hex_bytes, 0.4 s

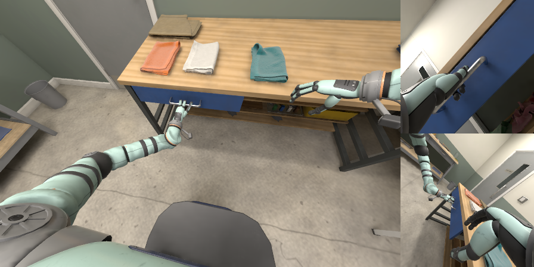R 290 325 267, -20 97 15, -76 -25 60, 52, tips 13 7 105, 18 71 105, 3 71 105. L -111 559 470, 16 55 82, -11 83 -54, 0, tips 53 -82 66, 19 -56 78, 3 -50 75. Base. Head 12 46. Camera 1231, -5 87 48, 100 5 0

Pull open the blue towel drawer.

8008008008008008005AD8008008008008008008008008007FF83C7AF800800800FFF8008008008068137CF8008097D18048027FF800800
